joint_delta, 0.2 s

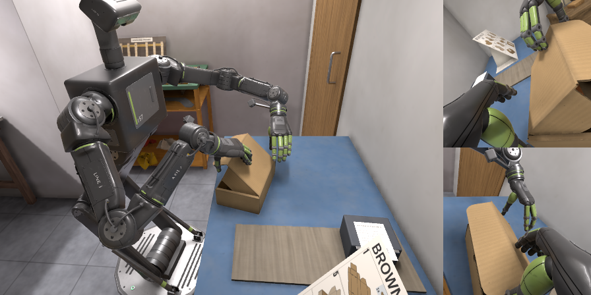R joints 38 34 -40 126 53 -76 25, 408 -39 160, -3 25 -97, 74 65 15, 77, tips 13 -1 124, 21 91 126, 4 91 126, -13 92 122, -27 92 108. L joints 64 42 -69 81 111 -56 -50, 529 116 115, -2 -25 -97, -27 93 -23, 96, tips 15 13 123, 21 -105 124, 4 -106 126, -12 -107 122, -28 -104 102. Torso joints 426. Base. Camera 618 -742 694, -27 80 -54, 96 28 -6

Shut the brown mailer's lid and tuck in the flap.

R522430453478405436598483t502507501i500498500m500500500r500500499l500501500 L534430477417451477476500t500500500i500500500m500500500r500500500l500500500 B500500500
